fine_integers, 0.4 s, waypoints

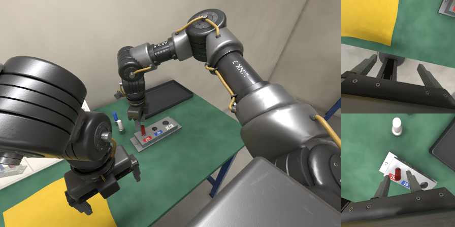R 567 -230 103, 1 1 -100, 70 -71 0, 44. L 315 -33 204, 0 0 -100, 0 -100 0, 110. Base. Camera 117 -51 586, 59 -45 -67, -61 -79 0
56729,-23048,10285,-29039,-11930,-242,4441,31503,-3251,20361,-31408,-10,2,11000,0,0,0

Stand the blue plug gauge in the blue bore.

64156,-19911,12285,-29057,-9980,-2822,4441,31482,-3301,20365,-31413,-7,-1,11000,-3,0,4
